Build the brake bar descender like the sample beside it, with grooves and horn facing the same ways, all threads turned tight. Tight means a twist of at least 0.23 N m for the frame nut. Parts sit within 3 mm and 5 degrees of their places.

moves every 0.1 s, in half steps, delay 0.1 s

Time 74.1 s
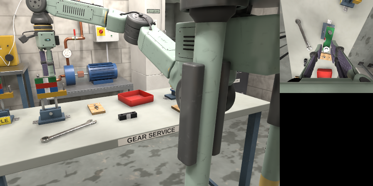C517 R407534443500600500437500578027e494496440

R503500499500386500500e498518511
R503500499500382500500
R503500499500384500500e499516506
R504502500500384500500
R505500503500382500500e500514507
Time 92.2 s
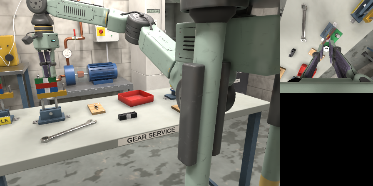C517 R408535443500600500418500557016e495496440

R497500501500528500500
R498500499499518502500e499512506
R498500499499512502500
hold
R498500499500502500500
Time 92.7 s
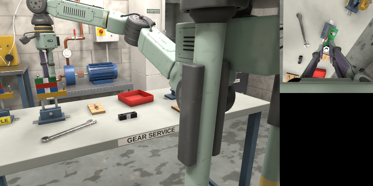C517 R407535443500600500430500571016e494498440

hold
R498500499500502500514
hold
hold
R501500503500500500500
hold
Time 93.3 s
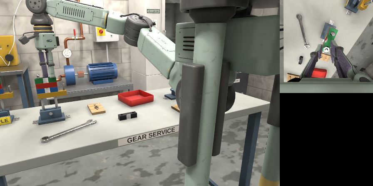C517 R407535442500600500430500572029e494498440

R500500500
hold
hold
R502480501500496500500
R505462503502486501503
R514462504504456505503
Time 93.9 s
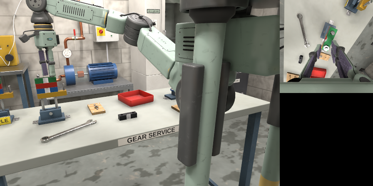C517 R408531443500600500427500569030e494496440

R524470507507426507503
R529480513511406509500e546496524
R531484514514398508500e552498527
R535488512516394505500e549506527
R535496512518394502500e544514527
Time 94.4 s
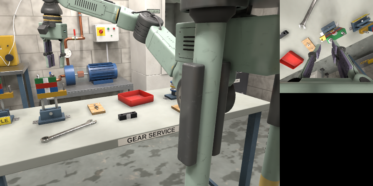C517 R414525445490599506400490500033e503496444

R532506513517394499500e543520526
R532514513519392495500e538524526
R534524514519392493500e538530526
R535532512518392490500e538536526
R535542512518394490500e534540525
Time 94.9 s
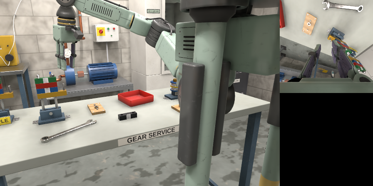C517 R425530449484598511456503410033e517504453

R533548511517394487500e530542523
R535552512517394484500e530542520
R534552514515394483500e532536517
R533552511510398483500e536516510
R533552511508398484500e534518509
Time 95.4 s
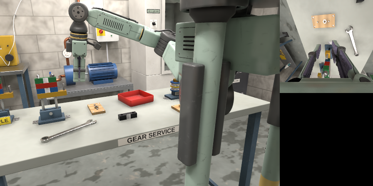C517 R434543452487599510551516415033e526513458

R531550510507402485500e527526509
R531552510505402484500e527512505
R531550510502406485500e523512505
R531548510499406486500e517522506
R529548511497408486500e517510503
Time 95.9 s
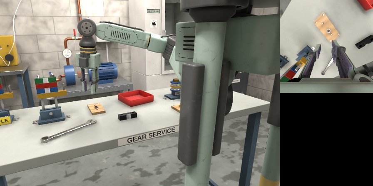C517 R442557455494600504599507488033e533518460

R527546509496416488500e515510502
R522532506498434492500e510516504
R514522504499456495500e502518504
R508510502498478496500e503508502
R504504500498492499500
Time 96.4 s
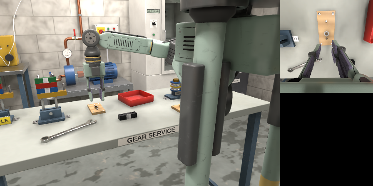C517 R447565457500600500592500540033e536521461

R500500500
hold
hold
hold
hold
R495508511500500500497
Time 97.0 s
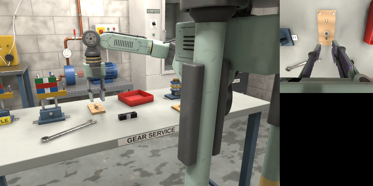C517 R447565457500600500592500540033e536521461

R488516523
R484526535
R482532538
R487534529
R491532518502498501500
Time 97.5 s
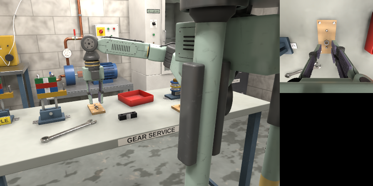C517 R444571464500600499592500540030e533525461

R496526507e502508501
R499522502e502506501
R500514500e504504500
hold
R500502500500500500490
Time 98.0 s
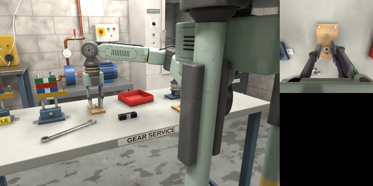C517 R443577465500600500591500541030e533527461

R500502500500500500470
hold
hold
hold
hold
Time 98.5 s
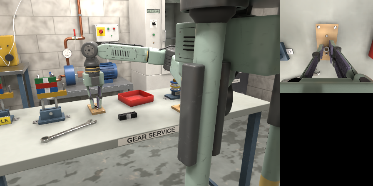C517 R443577466500600500591500541016e533528461

hold
hold
hold
hold
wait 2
R498480499
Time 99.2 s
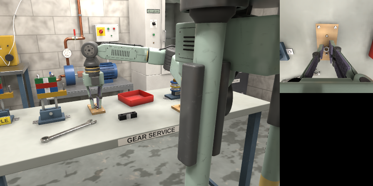C517 R443577465500600500591500541016e533528461

R496458500
R478440498500494500500
R457434497500488500500e450464490
R436432494500484500500e428458484
R421432491500482500500e413462477
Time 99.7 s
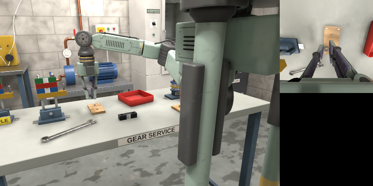C517 R435561465500600500588500548016e523520459

R415434490500478500500e408466470
R414432492502478501500
R418434485502478501500
R420432474502474501500
R426430464502472501500
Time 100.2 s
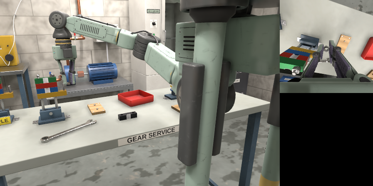C517 R412543461500600499575500566016e496511448

R434432455502472501500e425460435
R438430444502470501500
R447436437502470501500
R461458434502470501500
R475484438502472501500
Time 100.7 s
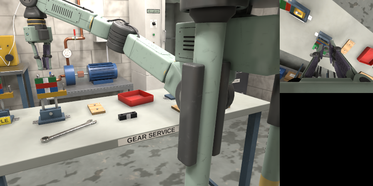C517 R397526445500600500554500584016e478502431

R488508458500482500500
R497524477498492499500
R500520493
R501508498
hold
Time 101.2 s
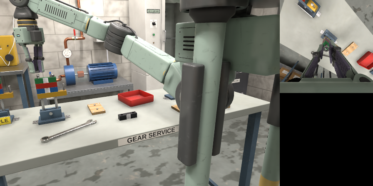C517 R395529439500600500547500588016e478504432

hold
hold
R500506500
R500510500
R500512500
R500510500
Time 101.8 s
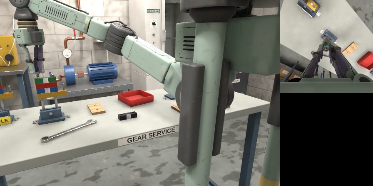C517 R396531439500600500547500588016e478505433

hold
hold
R500500500
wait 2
R500504500
R500506500e505496503
R499508502
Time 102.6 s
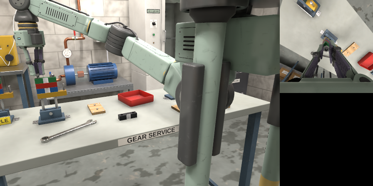C517 R396532439500600500547500588016e479506433

R499506502
R500506500
R500504500500508500500
R502506501500548500500
R503506502500592500500e507498504
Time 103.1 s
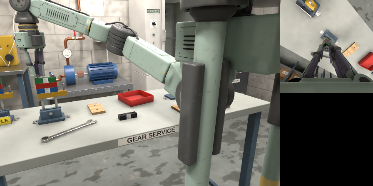C517 R396533439500600500549500587016e479506434

R503506502500612500500
R503506502500616500500e507494504
R504506500500618500500
R504506500500620500500
R504506498500620500500e507492504
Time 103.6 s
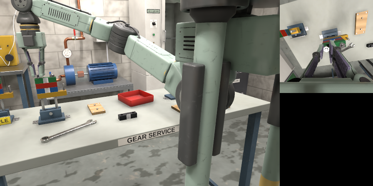C517 R397533440499600500600501497016e481504435

R504506498500616500500
R502504497498618499500e505490499
R502504497498618499500
R500504496500618500500e503490499
R499502495500618500500
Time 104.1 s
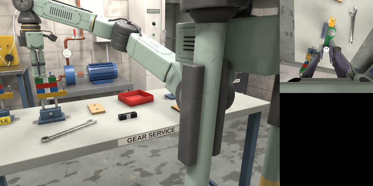C517 R398533439500600500554500416016e483502435

R499502495500618500500e503488495
R499502495500618500500
R496500495500616500500e500486493
R496500495500616500500
R495500497500620500500e499486490
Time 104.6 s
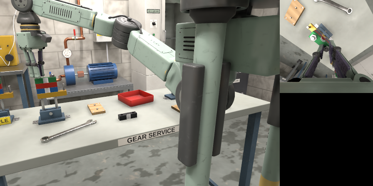C517 R398533438500600500451500413016e484499434

R495500497500618500500
R494500499500618500500e499488490
R494498499500618500500
R493498500500616500500
R495498501502618501500
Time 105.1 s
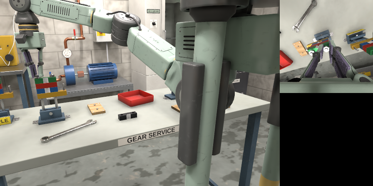C517 R396533437501600500401501515016e483496431

R493498503502618501500
R495498504500612500500
R496498502502570501500
R497498501502524501511
hold
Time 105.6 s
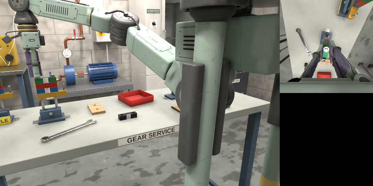C517 R396534438500600500447500585016e482495430

hold
R500500500500500500500
R502500501500492500500
R503502499500452500500
R504502498500408500500e503508507
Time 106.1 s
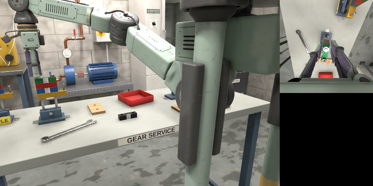C517 R395533438500600500441500581027e482496431

R504500498500388500500
R505498499500382500500e502508508
R504500500500382500500
R504502500500382500500e499510509
R504502500500384500500
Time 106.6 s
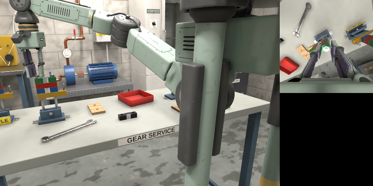C517 R396533437500600500400500500027e483498433

R503500502500382500500e499508506
R502500504500384500500
R501500503500384500500
R501502503501384498500e497508501
R501500503501382498500
